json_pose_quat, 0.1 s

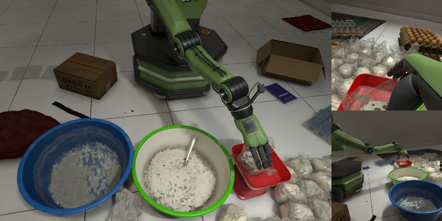R 733 92 225, 4 42 -91, 100 -6 2, 96, tips 15 -12 123, 21 106 124, 4 106 125, -13 107 122. Camera 1076 -323 794, -69 18 -70, 20 98 5
{"arm": {"position": [0.733, 0.092, 0.225], "rotation": [0.140, -0.709, -0.671, -0.164], "gripper": 0.096, "thumb": [0.015, -0.012, 0.123], "index": [0.021, 0.106, 0.124], "middle": [0.004, 0.106, 0.125], "ring": [-0.013, 0.107, 0.122]}}

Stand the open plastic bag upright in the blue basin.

{"arm": {"position": [0.734, 0.098, 0.199], "rotation": [0.139, -0.710, -0.671, -0.165]}}
